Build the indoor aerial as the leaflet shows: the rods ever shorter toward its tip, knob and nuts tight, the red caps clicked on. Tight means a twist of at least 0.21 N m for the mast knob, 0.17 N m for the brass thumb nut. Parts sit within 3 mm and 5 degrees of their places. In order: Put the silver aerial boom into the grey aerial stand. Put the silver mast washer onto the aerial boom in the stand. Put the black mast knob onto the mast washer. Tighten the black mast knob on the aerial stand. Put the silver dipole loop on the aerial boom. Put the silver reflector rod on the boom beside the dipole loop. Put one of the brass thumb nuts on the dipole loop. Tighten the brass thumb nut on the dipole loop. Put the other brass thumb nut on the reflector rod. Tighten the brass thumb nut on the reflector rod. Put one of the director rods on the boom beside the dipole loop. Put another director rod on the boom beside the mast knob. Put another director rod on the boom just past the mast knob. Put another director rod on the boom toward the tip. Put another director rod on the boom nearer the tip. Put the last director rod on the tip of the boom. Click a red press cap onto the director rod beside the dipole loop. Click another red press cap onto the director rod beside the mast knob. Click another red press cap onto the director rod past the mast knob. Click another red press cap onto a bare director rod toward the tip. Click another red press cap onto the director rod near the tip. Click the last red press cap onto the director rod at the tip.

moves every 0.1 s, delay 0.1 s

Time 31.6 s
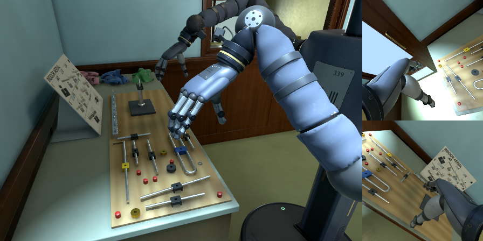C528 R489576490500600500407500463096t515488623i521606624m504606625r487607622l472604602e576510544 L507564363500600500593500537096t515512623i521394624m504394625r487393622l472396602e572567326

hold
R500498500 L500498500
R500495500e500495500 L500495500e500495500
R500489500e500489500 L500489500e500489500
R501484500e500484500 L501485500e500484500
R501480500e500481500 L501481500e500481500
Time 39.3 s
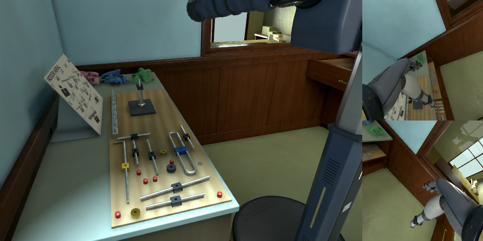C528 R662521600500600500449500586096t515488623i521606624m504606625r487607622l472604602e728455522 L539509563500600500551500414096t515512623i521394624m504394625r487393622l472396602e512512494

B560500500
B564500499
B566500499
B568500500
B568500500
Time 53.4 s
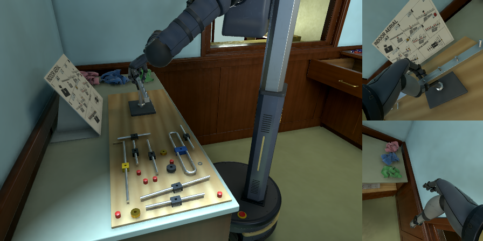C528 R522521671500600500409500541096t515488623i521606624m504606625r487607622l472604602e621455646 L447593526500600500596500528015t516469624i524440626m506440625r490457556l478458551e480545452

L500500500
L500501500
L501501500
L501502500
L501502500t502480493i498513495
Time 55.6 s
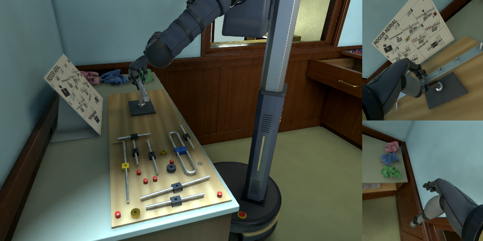C528 R522521671500600500409500541096t515488623i521606624m504606625r487607622l472604602e621455646 L447595526499600500596501528016t516471624i524440626m506440625r490457556l478458551e480545452

L501492500t500502500i500497500m500497501
L500482500t500503500i500497500m500496500
L500475499t500506500i500492500m500493500r500501502l500501501
L500476499t500503500r500502504l501502505
L500482500500501500500r500501503l500501503
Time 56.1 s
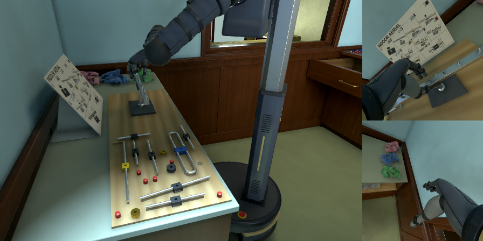C528 R522521671500600500409500541096t515488623i521606624m504606625r487607622l472604602e621455646 L447586526500600500596500527029t516476624i525432626m506432625r490458558l478459553e478543452

L500490500r500501506l501501505
Li499500499l501501504
L500500500r500501505
Lr500500502l500500502
Lr500500502l500500501
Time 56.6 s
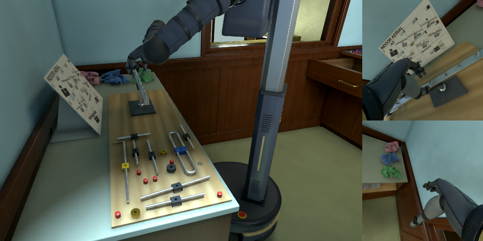C528 R522521671500600500409500541096t515488623i521606624m504606625r487607622l472604602e621455646 L447583526500600500596500526030t516476624i524431625m506431625r490460565l479461559e478542452

Lt500503501i500496502m500503498r500500501
Lt499513502i498484503m499515488
Lt500524501i496476501m499525469
Lt500529499i493472498m500521460
Lt500524497i494479496m501507468
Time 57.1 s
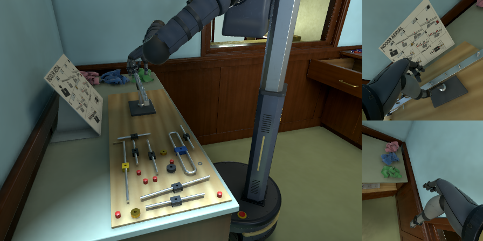C528 R522521671500600500409500541096t515488623i521606624m504606625r487607622l472604602e621455646 L447583526500600500596500526053t515499626i520406627m505456594r490460566l479461559e478542452

Li496489497m501502484
Lm501501494
Lm500501495
hold
hold
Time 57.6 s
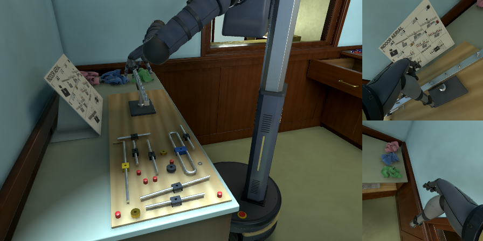C528 R522521671500600500409500541096t515488623i521606624m504606625r487607622l472604602e621455646 L447583526500600500596500526072t515512623i516395624m506457575r490460566l479461559e478542452

hold
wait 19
Le508512502
L500500501e518525506
Le524531509
Le527531511
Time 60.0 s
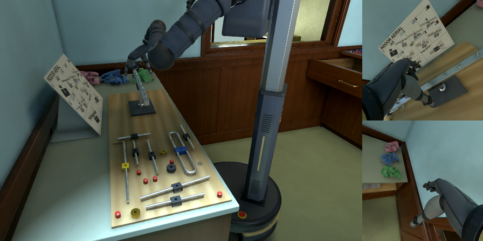C528 R522521671500600500409500541096t515488623i521606624m504606625r487607622l472604602e621455646 L447583526500600500597500526072t515512623i516395624m506457575r490460566l479461559e484551454

Le528530513
Le529529516
Le531527519
Le532525522
Le532523525
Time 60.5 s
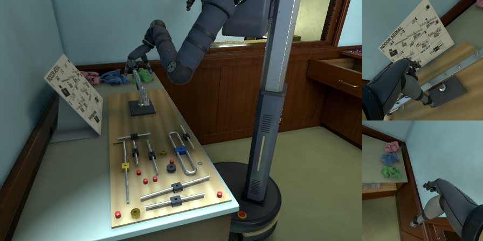C528 R522521671500600500409500541096t515488623i521606624m504606625r487607622l472604602e621455646 L447583526501600500596499526072t515512623i516395624m506457575r490460566l479461559e501566464

Le532521528
Le533518530
Le529513527
hold
hold
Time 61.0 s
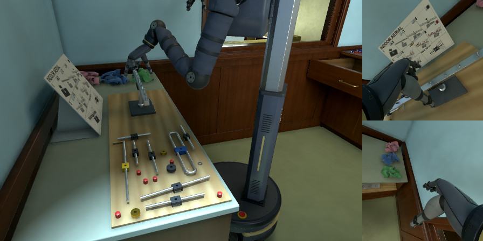C528 R522521671500600500409500541096t515488623i521606624m504606625r487607622l472604602e621455646 L447583526500600500596500526072t515512623i516395624m506457575r490460566l479461559e515574478

L500500499
hold
hold
L501490496501499500500t500493502i499513502
L503482490501498500500t500488501i499518497
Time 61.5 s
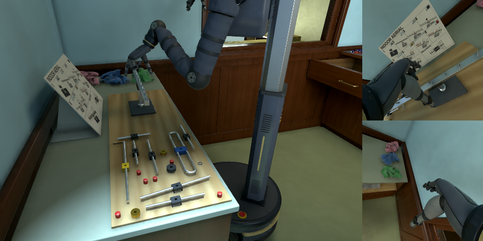C528 R522521671500600500409500541096t515488623i521606624m504606625r487607622l472604602e621455646 L447581525500600500596500527069t515511623i515398625m506457575r490460566l479461559e515574477

L506486474500494500500t500489501i500515495
L510495459500489500500t500490499i500512486
L513500452500487499500t500491494i501511486
L514501450500487499500t500488487i501511489
L517505451499487500500t501489484i502510496
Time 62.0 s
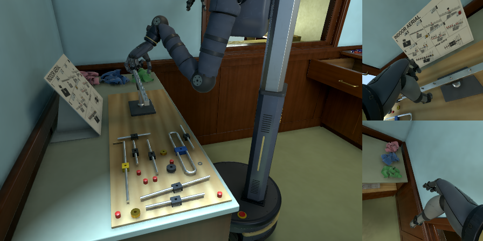C528 R522521671500600500409500541096t515488623i521606624m504606625r487607622l472604602e621455646 L453578504500600501589499545036t515491619i516424608m506457575r490460566l479461559e522575468

L520509453499487500500t501489487i501506499
L522512455499487500500t501489494i500505500
L523514457499487500500i500501500
L525515458500486500500t500499500i501505499m500500499e541494478
L526517459500486500500i500501500m500499500
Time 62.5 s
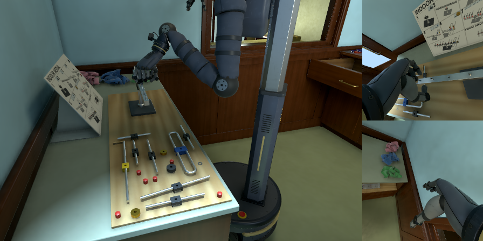C528 R522521671500600500409500541096t515488623i521606624m504606625r487607622l472604602e621455646 L465585479500600501575499566018t517477607i517431608m506457574r490460566l479461559e543574454

L527518459499487499500t500499499
L527518460499487499500t500498499i500501500
L528519461500487500500t501494498i501505498m500500498r500500498l500500499
L528520462499487500500t500499500i500501500m500501500r500500501l500500501e540479483
L528520462499487500500t500499501i499498501m500500501r500500501l500500501e534476478
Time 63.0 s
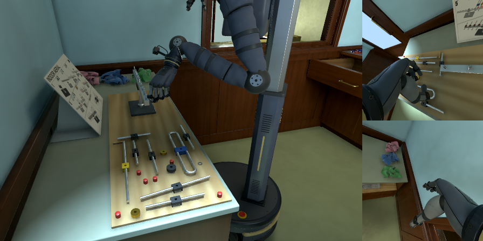C528 R522521671500600500409500541096t515488623i521606624m504606625r487607622l472604602e621455646 L481595457500600501556499583014t517475605i518435607m506456573r490460565l479461559e567566447

L528520461500487500500m500500501r500500501e533477484
L529521462500487500500i500498500e530475484
L529520463499487500500e527475488
L529520463499487500500e523475489
L529521463500486500500e520476489
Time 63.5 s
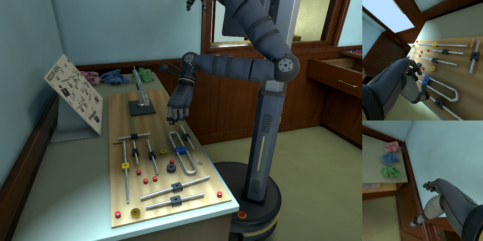C528 R522521671500600500409500541096t515488623i521606624m504606625r487607622l472604602e621455646 L497606436500600500534499594016t517475607i517431608m506456574r490460566l478461560e584552439

L528520462500487500500e518482496
L528520462500487500500e517488504
L527520464500487500500e514492507
L525520468499488500500e509496507
L518519477499492500500
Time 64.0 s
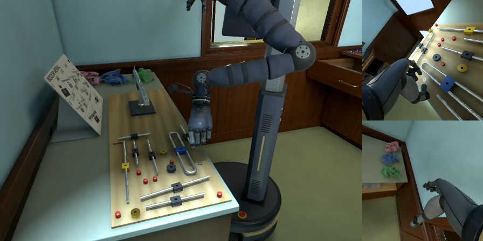C528 R522521671500600500409500541096t515488623i521606624m504606625r487607622l472604602e621455646 L512618416500600501510499600016t517475607i517431607m506456574r490460566l478461560e592545440

L511516486
L505509493500499500500
hold
hold
hold
L499508500
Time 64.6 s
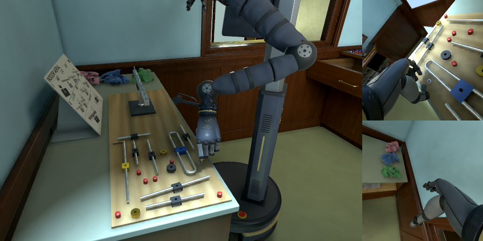C528 R522521671500600500409500541096t515488623i521606624m504606625r487607622l472604602e621455646 L515622412500600501507499600016t517475607i517431607m506456574r490460566l478461560e592545441

L499516500499501499500
L499518500
L499516499
L500509500
hold
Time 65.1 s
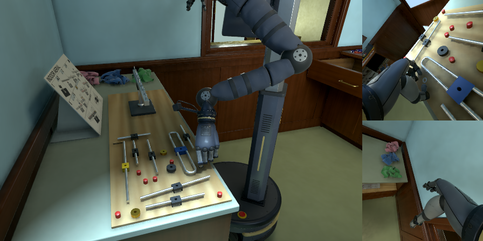C528 R522521671500600500409500541096t515488623i521606624m504606625r487607622l472604602e621455646 L514630412501600500507500600016t517475607i517431607m506456574r490460566l478461560e590549442

L500500500
hold
hold
L500501500
hold
L500502500e499499498
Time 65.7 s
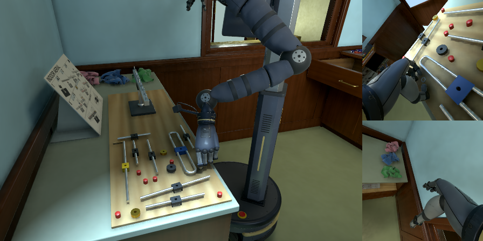C528 R522521671500600500409500541096t515488623i521606624m504606625r487607622l472604602e621455646 L514631412501600500508500600016t517475607i517431607m506456574r490460566l478461560e590549442

Le499499498
L500502499
L500503499
L500500500
Lt501500500
hold
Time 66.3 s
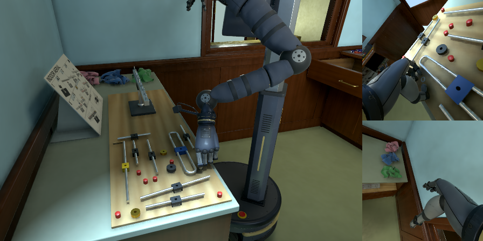C528 R522521671500600500409500541096t515488623i521606624m504606625r487607622l472604602e621455646 L514631412501600500507500600016t517475607i517432607m506456574r490460566l478461560e590549442

hold
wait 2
Lt500496500i500503501
Lt500495500i500504501
Li500505500
Lt500497500i501505500
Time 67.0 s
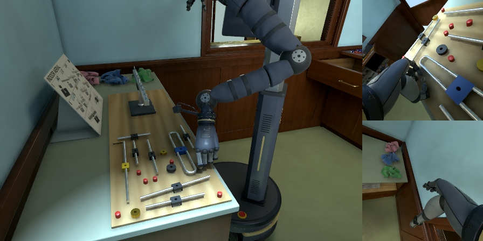C528 R522521671500600500409500541096t515488623i521606624m504606625r487607622l472604602e621455646 L514631412501600500507500600011t518471606i517434608m506457574r490460566l478461560e590549442

Li501505500
Li501505500
Lt500498500i500505500
Lt500497500i500505500
Lt500497500i500505500
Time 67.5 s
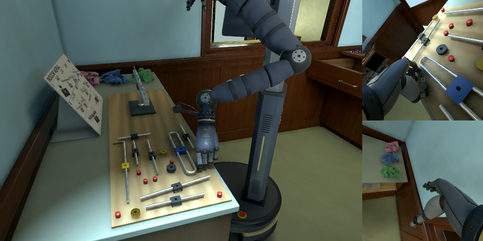C528 R522521671500600500409500541096t515488623i521606624m504606625r487607622l472604602e621455646 L514631412501600500507500600004t517468607i518441608m506457574r490460566l478461560e590549442

Lt500497500i501505500
Lt500500499i500502499
Lt501497497i501503497m500500498r500500497l501500498
L500501500m500500497
L500499500t501495498i501504498m500500497r500500497l501500497
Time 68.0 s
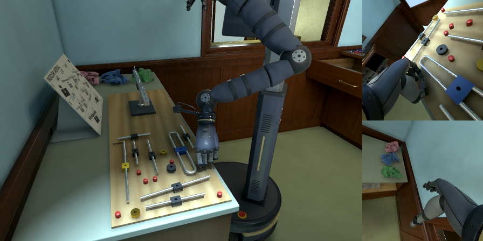C528 R522521671500600500409500541096t515488623i521606624m504606625r487607622l472604602e621455646 L514631412501600500507500600003t518467606i519442607m506457573r490460565l479461559e590549442

L499494501m500500497r500500497
L499489502t499496498m500500497r500500497l500500498
L498487503m500500497r500500497l500500498
L496486506500501500500
L488483520500506500500m500500497r500499498l500499498
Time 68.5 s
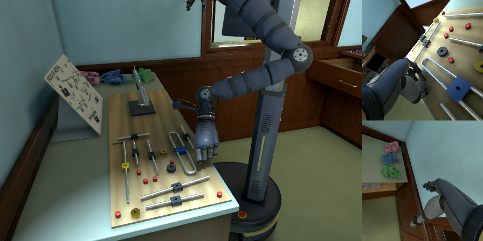C528 R522521671500600500409500541096t515488623i521606624m504606625r487607622l472604602e621455646 L514626413501600500508500600003t518467606i519442608m506457568r490460560l479461555e591548442

L480480534500512500500e497500496
L475479541500514500500e490500488
L474479543500514500500m500499498r499499498l500499498e485504488
L473480544500514500500e483510493
L474481544501514500500e480514496
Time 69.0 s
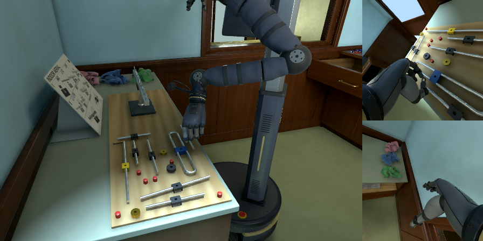C528 R522521671500600500409500541096t515488623i521606624m504606625r487607622l472604602e621455646 L500614436500600499532501595003t517467606i519442608m506456564r490458558l478459552e585550438

L474480544501514500500e477516498
L474480543500514500500e473518500
L473480543500514500500e469520502
L473480544501514500500e465521504
L474480543501514500500e462521507
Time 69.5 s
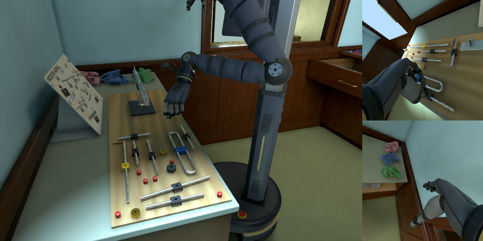C528 R522521671500600500409500541096t515488623i521606624m504606625r487607622l472604602e621455646 L487604458500600499554501584003t517467606i519442608m506455564r490458557l478459552e569560439

L474481543501514500500e459521510
L474482544500514500500
L473482545500514500500
L473484545501514499500
L473486545501514499500
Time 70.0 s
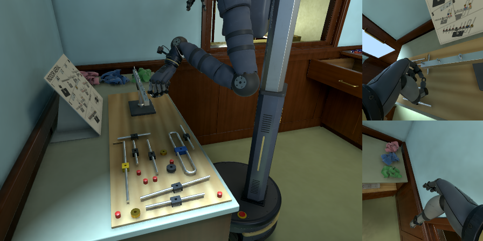C528 R522521671500600500409500541096t515488623i521606624m504606625r487607622l472604602e621455646 L471592485500600499576500564003t517467606i519442608m506455564r490458557l478459552e545571448

L473489545501514500500e457509524
L472491546501515500500e459505524
L472494546500514500500e463503527
L472497546500514500500e467501528
L473499546501514500500e470500526
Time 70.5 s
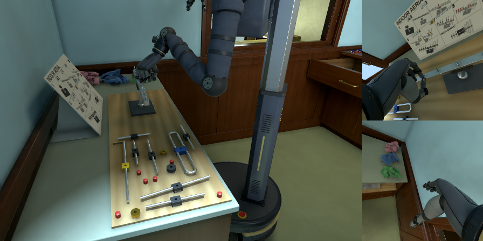C528 R522521671500600500409500541096t515488623i521606624m504606625r487607622l472604602e621455646 L457588508500600499590500544003t517467606i519442608m506455564r490458557l478459552e523574463

L475502543501513501500
L481506532501509501500t501497499r500499500
L488509519501505500500
L495507508
hold
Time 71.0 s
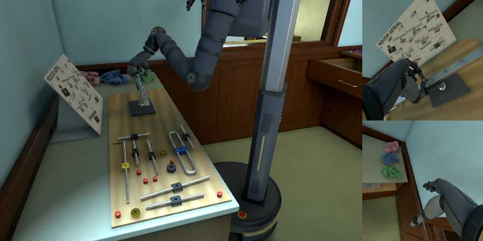C528 R522521671500600500409500541096t515488623i521606624m504606625r487607622l472604602e621455646 L446591525500600499596500528003t518467607i519442608m506455564r490458557l478459552e514574472

hold
L500500500
hold
L502501500
L503502499
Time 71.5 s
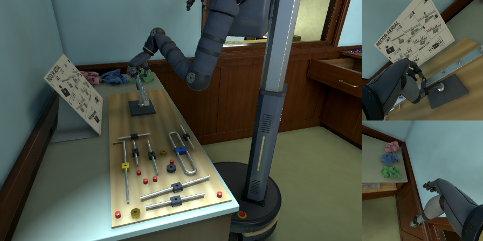C528 R522521671500600500409500541096t515488623i521606624m504606625r487607622l472604602e621455646 L446591525500600500596500528003t518467607i519442608m506455564r490458557l478459552e515574472

L502503499501500501500
L501503500
L500503500500500500500
L500503500
L500502500
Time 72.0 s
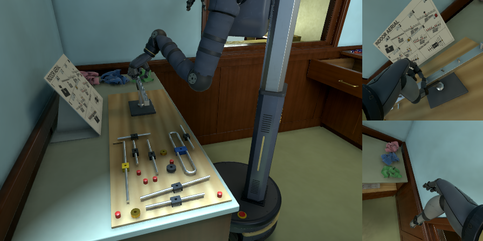C528 R522521671500600500409500541096t515488623i521606624m504606625r487607622l472604602e621455646 L447593525499600500596500528003t518467607i519442608m506455564r490458557l478459552e516574471

L500502500
hold
hold
hold
L501502500
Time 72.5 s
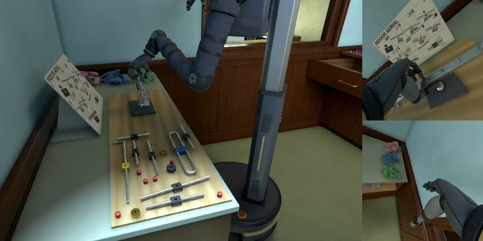C528 R522521671500600500409500541096t515488623i521606624m504606625r487607622l472604602e621455646 L447593525500600500596500528003t518467607i519442608m506455564r490458557l478459552e516574471

L501504500
L500505500
L500504500
L500504500
L500504500
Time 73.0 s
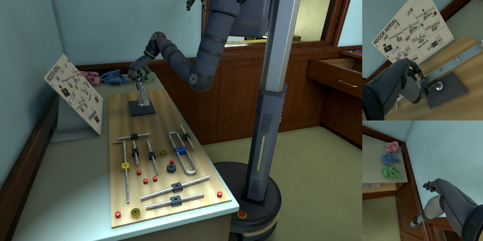C528 R522521671500600500409500541096t515488623i521606624m504606625r487607622l472604602e621455646 L447596525500600500596500528003t518467607i519442608m506455564r490458557l478459552e517574471

hold
hold
hold
Lt500498499i500502499
L500499500t500501500i500501500
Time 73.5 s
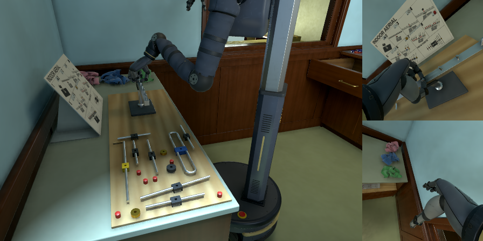C528 R522521671500600500409500541096t515488623i521606624m504606625r487607622l472604602e621455646 L447596525500600500596500528003t518467607i519442608m506455564r490458557l478459552e517574471

L501495500t500502500i500498500
L501490500500501500500t500503500i500497500
L500484499t500506502i499492500m500500502r500501502l500501501
L499480499t500505500i499492500m500501505r500502503l500500503
L500483500t499503500i499494500m500500506r500503504l500501503
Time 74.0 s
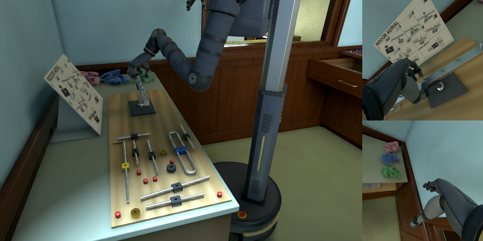C528 R522521671500600500409500541096t515488623i521606624m504606625r487607622l472604602e621455646 L447589525500600500596500527012t518473608i518435608m506456566r490459559l478459553e515574472

L500487500t499501499m500500506r500502504
L500493500m500500505l500500502
Lt500500499r500500502l500500502
Lm500500502r500500502
Lm500500501l500500502
hold
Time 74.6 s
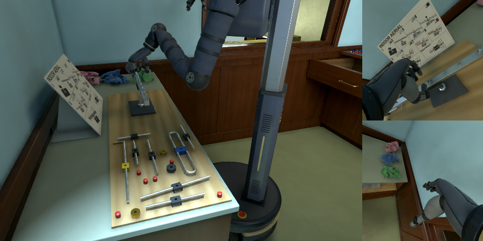C528 R522521671500600500409500541096t515488623i521606624m504606625r487607622l472604602e621455646 L447586525500600500596500527014t517474606i517433608m506456574r490461564l478460558e514573473

Lt501502504i499496506l501500501
Lt500512514i497485515r500499501l501501502
Lt500524518i497471516l501501501
Lt498531512i499469508r500499501
Lt500526503
Lt498514498i501492498
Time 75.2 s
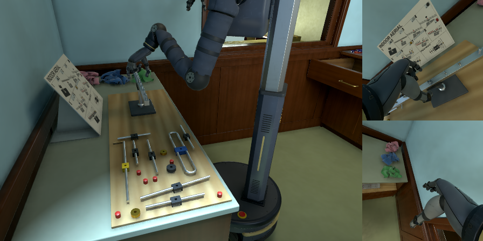C528 R522521671500600500409500541096t515488623i521606624m504606625r487607622l472604602e621455646 L447586525500600500596500527060t517502625i514399625m506456574r490460566l479461559e514573473

Lt499506498
hold
hold
Lt499501500
hold
hold
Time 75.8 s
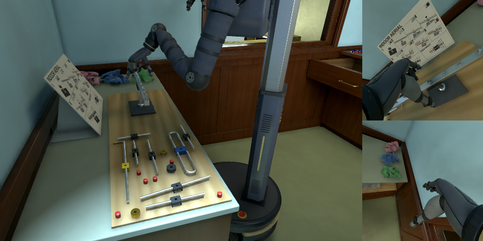C528 R522521671500600500409500541096t515488623i521606624m504606625r487607622l472604602e621455646 L447586525500600500596500527070t515513623i515399625m506456574r490460566l479461559e514573473

hold
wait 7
L500498499t500497501i500499500
L501490496500501500500t500486501i500508500
L504482489500502500500t500484501i500511500e494497490
L509486473500506500500t500487500i500511500
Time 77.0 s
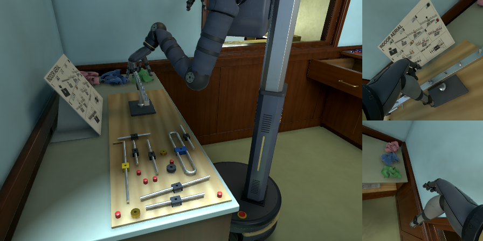C528 R522521671500600500409500541096t515488623i521606624m504606625r487607622l472604602e621455646 L448582523500600500597500525054t515500625i515407626m506456574r490460566l479461559e512573471

L514495458500510500500t500489500i500511500
L517500450500512500500t500487500i500512500
L518502448500512500500t500497500i500501500
L517505449500512499500t500493500i500504500m500500499r500500499l500500499
L517508451500512499500t500499500i500504500m500500501r500500501l500500501
